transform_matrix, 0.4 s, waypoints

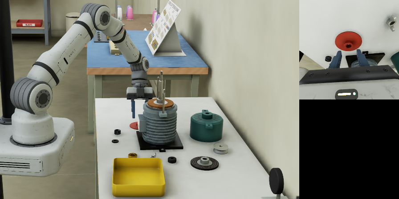R 407 403 769, 7 -46 -88, 99 16 -1, 43. Base. Camera 558 -1609 1531, -5 95 -32, 100 6 3
matrix: -0.142 0.987 0.070 0.407 0.871 0.158 -0.465 0.403 -0.470 -0.006 -0.883 0.769; gripper: 0.043
base: 0.000 0.000 0.000

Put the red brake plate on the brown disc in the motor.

matrix: -0.126 0.990 0.067 0.407 0.875 0.143 -0.462 0.403 -0.467 0.000 -0.884 0.744
